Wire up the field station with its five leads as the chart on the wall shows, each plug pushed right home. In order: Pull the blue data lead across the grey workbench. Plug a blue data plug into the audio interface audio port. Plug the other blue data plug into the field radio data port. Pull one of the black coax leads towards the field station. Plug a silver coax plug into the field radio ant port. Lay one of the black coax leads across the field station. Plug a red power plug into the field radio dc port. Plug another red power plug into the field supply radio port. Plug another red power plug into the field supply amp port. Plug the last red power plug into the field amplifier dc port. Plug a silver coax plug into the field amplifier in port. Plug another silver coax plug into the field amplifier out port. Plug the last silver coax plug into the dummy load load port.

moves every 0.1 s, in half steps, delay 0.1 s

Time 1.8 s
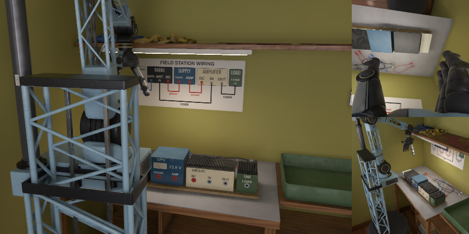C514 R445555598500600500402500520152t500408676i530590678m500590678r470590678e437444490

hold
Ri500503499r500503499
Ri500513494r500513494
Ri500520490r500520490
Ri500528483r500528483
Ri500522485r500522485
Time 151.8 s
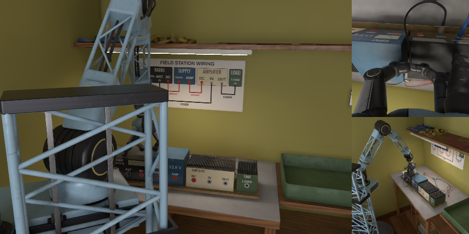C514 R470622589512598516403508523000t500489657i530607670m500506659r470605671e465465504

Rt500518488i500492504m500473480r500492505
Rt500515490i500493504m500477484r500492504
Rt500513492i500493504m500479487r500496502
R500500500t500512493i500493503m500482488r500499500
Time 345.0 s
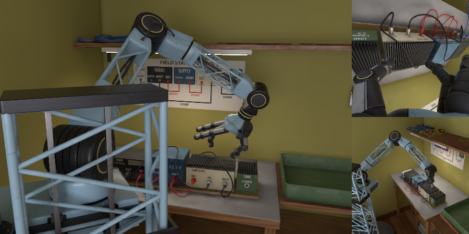C514 R546609566463587531409459505079t500447676i530624657m500550678r470625657e471495533

R424500601503476485500
R425500599503478485500
R425500599504478486500
R425500599504476486500
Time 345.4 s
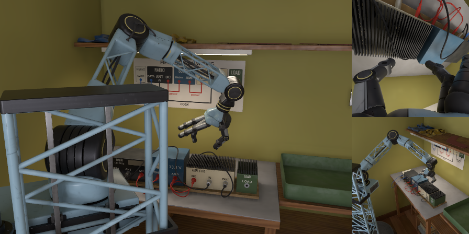C514 R531609588467591525406469488078t500448676i530624657m500550678r470625657e454496538

R425498599506476487500
R425498599506478487500
R425500599507478486500
R425502599509478487500
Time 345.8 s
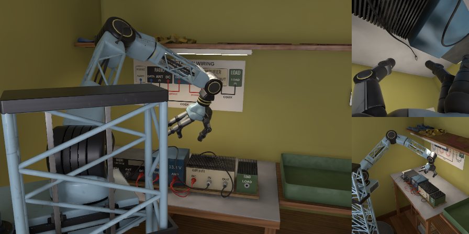C514 R513609613473594522407481468078t500448676i530624657m500550678r470625657e439500542

R425502599508478488500
R428508596508478488500
R433540592509478489500
R441578579509480489500
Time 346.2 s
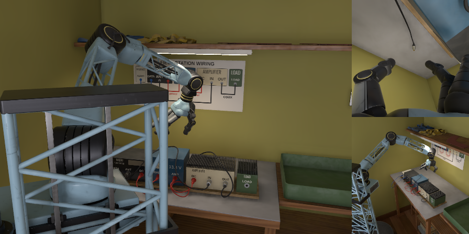C514 R499610632477595522412490454078t500448676i530624657m500550678r470625657e433505545

R464614548
R485628519504496498500
R501616503
R504590498
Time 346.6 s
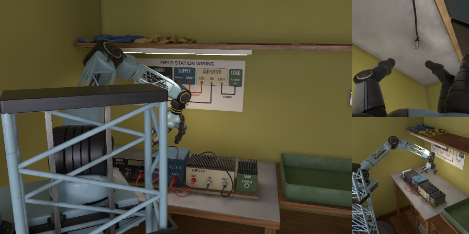C514 R491632644480595523417496445078t500448676i530624657m500550678r470625657e431519552

R502560497
R502536497
R501516498
hold
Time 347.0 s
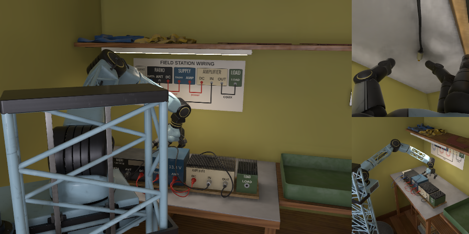C514 R491646644480595524417496445078t500448676i530624657m500550678r470625657e432527555

hold
hold
hold
R501502496498502499500
R501504491498506499500
